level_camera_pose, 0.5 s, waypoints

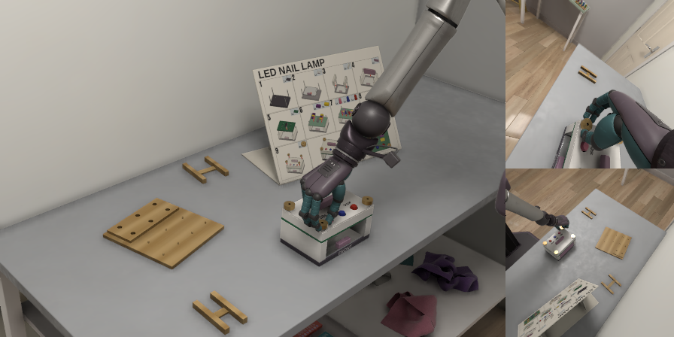R 171 784 1170, -1 100 0, -84 -1 -54, 18, tips 14 28 124, 23 61 124, 6 60 124, -10 40 59, -21 40 54. Base. Camera 891, 2 49 87, 100 -3 0
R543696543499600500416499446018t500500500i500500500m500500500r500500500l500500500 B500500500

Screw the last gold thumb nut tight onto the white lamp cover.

R543696543500600500406500533002t503513497i500497499m500495499r500501497l500502496
